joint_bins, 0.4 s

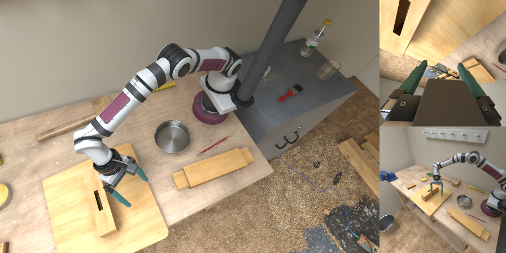R joints -17 55 62 2 88 35, 438 245 118, -27 39 -88, -82 -58 -1, 80. Camera 454 442 826, -33 -41 -85, -88 45 13

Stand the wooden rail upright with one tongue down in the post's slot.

115 132 142 108 169 43 255
